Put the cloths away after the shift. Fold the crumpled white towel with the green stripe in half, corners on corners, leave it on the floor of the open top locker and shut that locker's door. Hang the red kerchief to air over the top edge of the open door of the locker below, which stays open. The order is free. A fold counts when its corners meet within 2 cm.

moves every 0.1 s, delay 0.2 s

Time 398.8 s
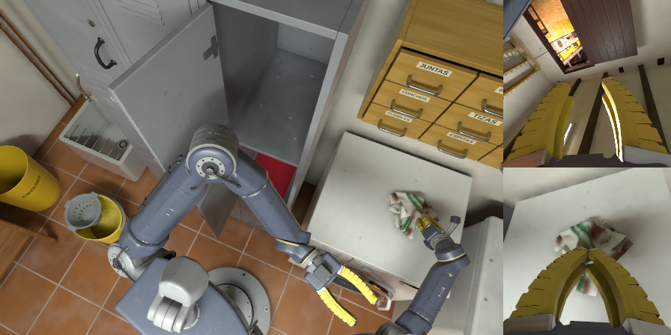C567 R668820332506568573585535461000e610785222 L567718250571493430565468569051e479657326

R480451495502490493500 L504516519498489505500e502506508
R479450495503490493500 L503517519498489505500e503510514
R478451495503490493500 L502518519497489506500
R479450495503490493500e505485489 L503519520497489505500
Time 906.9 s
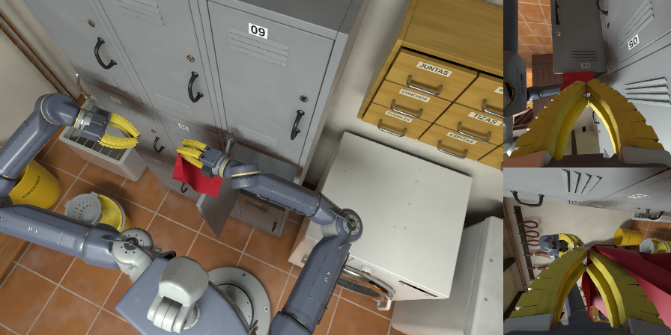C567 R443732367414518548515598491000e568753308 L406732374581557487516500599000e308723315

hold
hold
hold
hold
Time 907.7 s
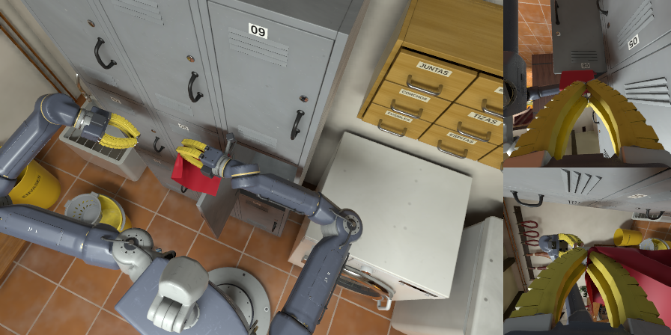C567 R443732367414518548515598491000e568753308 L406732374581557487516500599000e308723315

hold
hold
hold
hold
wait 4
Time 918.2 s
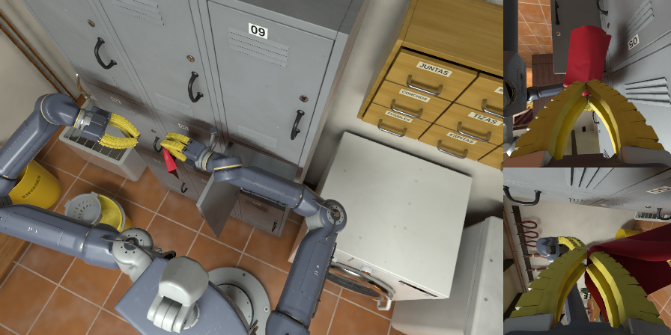C567 R431731372414518549515598491000e557752315 L405732374581557487516500599000e308723315

R519502493500499500500
R521502492
R522502491
R522502491
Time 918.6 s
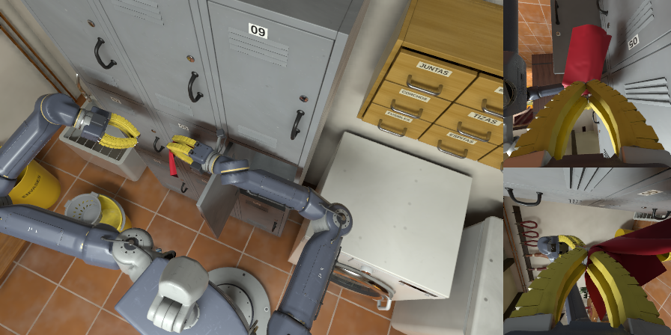C567 R437731369414518548515598492000e564753311 L405732374581557487516500599000e308724315

R522502491
R522502491
R522502491500499500500
R522502491
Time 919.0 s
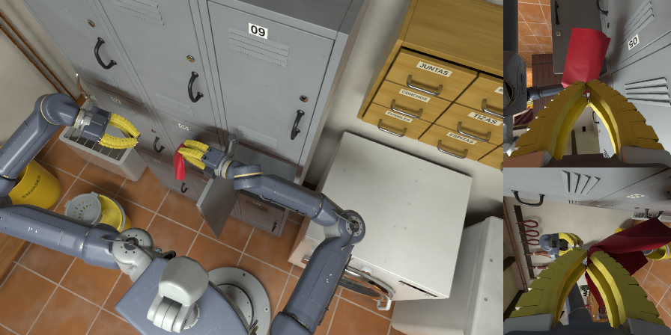C567 R447732365414518548515598492000e573753305 L405732374581557487516500599000e308724315

R521502492e519502485
R520503492500499500500e517504486
R519504492
R518504492500499500500
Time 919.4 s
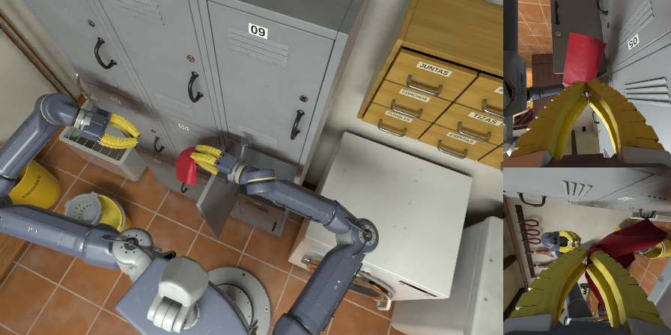C567 R456733361414517547515598492000e581754299 L406732374581557487516500599000e308724315

R517504492500499500500
R517505493
R517506493499499500500
R517507492
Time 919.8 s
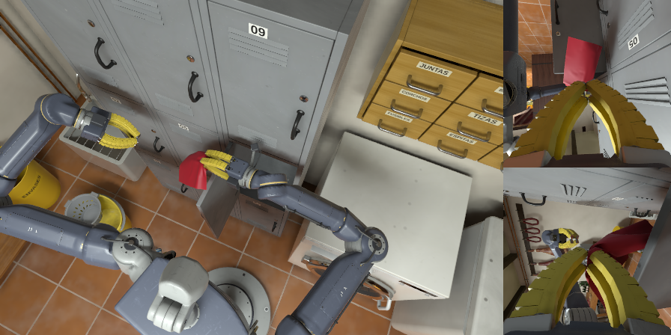C567 R464735358413517546515598492000e588755292 L405732374581557487516500599000e308724315

R516509493500499500500
R515510493
R515511494500499500500
R514511493
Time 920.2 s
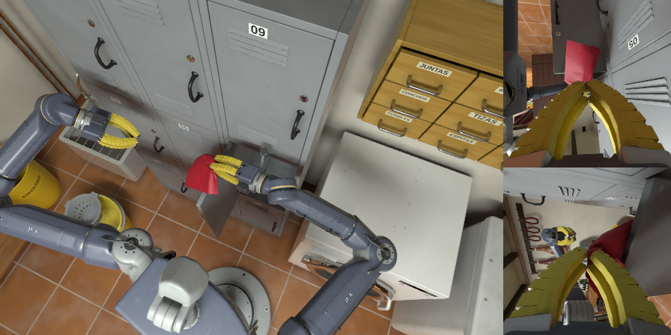C567 R471738355413517545515598492000e593757286 L405732374581557487516500599000e308724315

R513510494500499500500
R511509495
R508506497500499500500
R505504498
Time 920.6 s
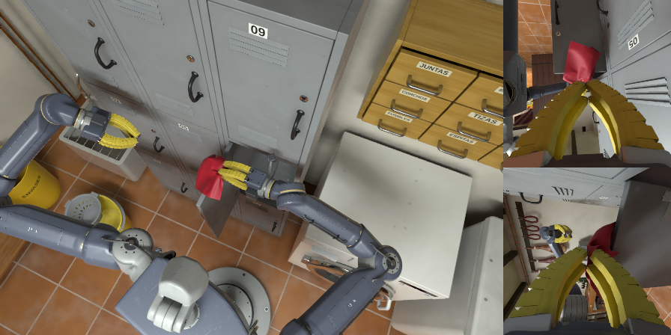C567 R476742352412517545515598492000e597761280 L406732374581557487516500599000e308724315

hold
R501501500
hold
hold
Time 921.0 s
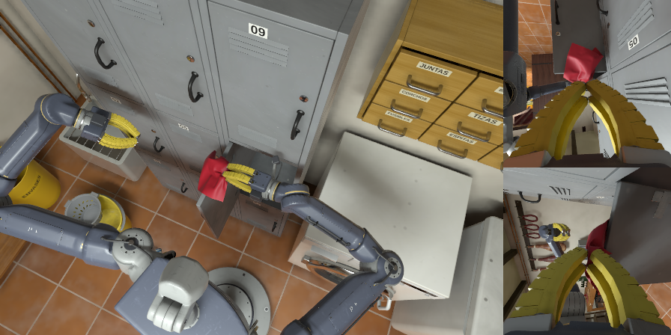C567 R478744351412517544515599492000e597762279 L406732374581557487516500599000e308723315

hold
hold
hold
hold
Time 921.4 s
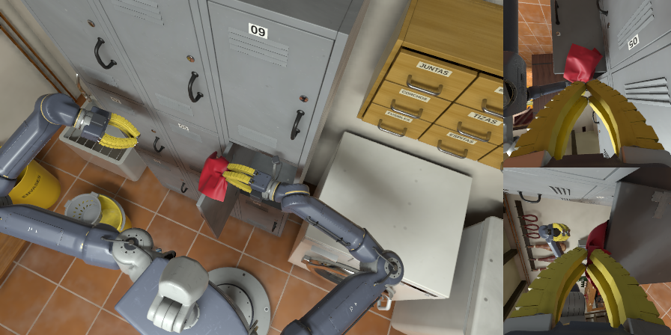C567 R478744351412517544515598492000e597762279 L406732374581557487516500599000e308723315

hold
hold
hold
hold
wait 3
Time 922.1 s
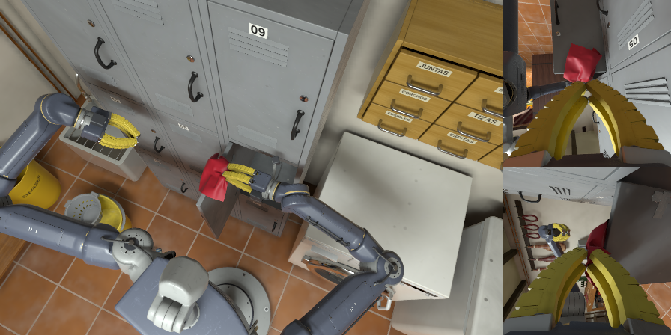C567 R478744351412517544516598492000e597762279 L406732374581557487516500599000e308723315

hold
hold
hold
hold
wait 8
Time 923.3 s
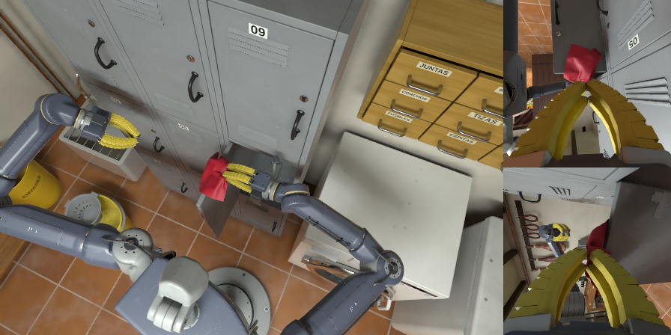C567 R478744351412517544516598492000e597762279 L406732374581557487516500599000e308723315

hold
hold
hold
hold
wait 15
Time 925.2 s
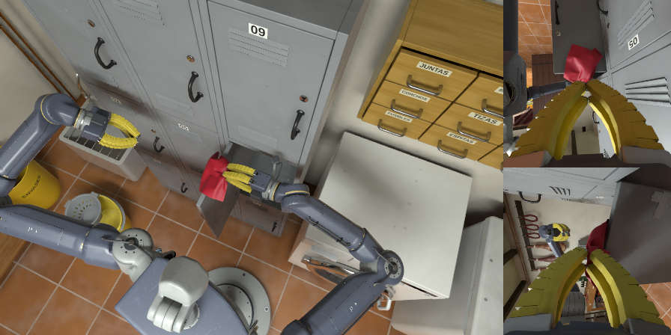C567 R478744351412517544516598492000e597762279 L406732374581557487516500599000e308723315

hold
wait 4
R501502500
R503504499
R505507497
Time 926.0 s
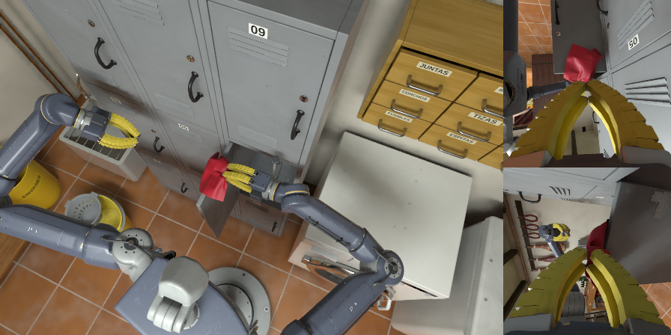C567 R478744351412517544516598492000e597763279 L406732374581557487516500599000e308723315

R507509496500500501500
R508512496
R510514496501500502500
R510514495
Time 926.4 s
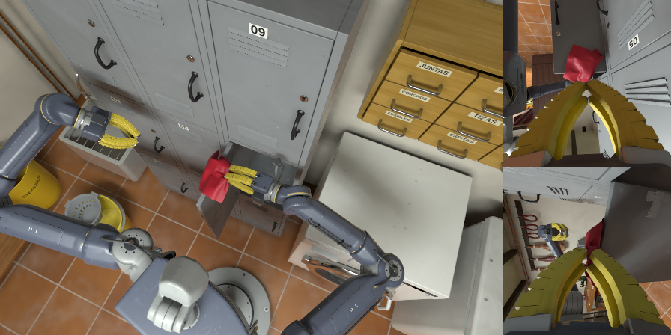C567 R481747350412517544515599492000e599767275 L405732374581557487516500599000e308723315

R509515495501500502500
R506516497
R504517498501500502500
R501517499501500503500
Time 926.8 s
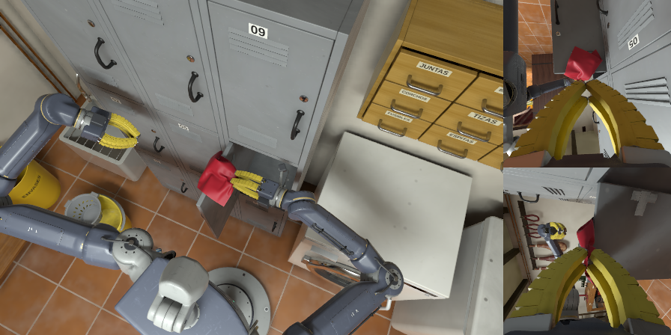C567 R485754348411514544512599494000e599775269 L405732374581557487516500599000e308723315

R499518500501500503500
R497518501501500503500
R496517501502500503500
R494515502502500503500
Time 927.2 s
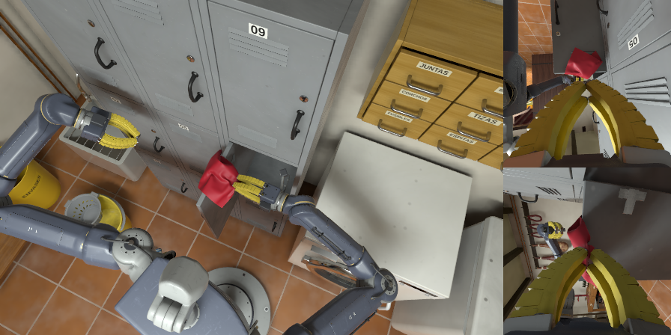C567 R485761348411510544509600495000e597785266 L406732374581557487516500599000e308723315

R493514503501500503500
R492513504501500503500
R490512504501500503500
R490510504501500502500
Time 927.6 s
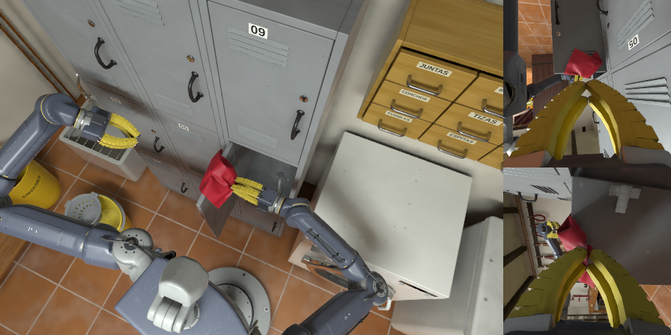C567 R482767349411505544504600497000e592794265 L406732374581557487516500599000e308723315

R492509504501500502500
R495506503
R496504501501500501500
R498502500
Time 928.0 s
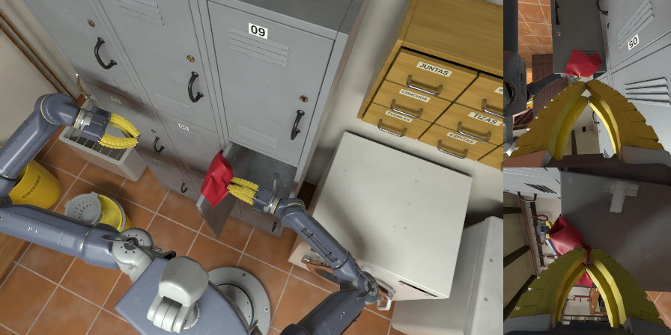C567 R479771350410501544501600499000e588800265 L406732374581557487516500599000e308723315

hold
hold
hold
hold
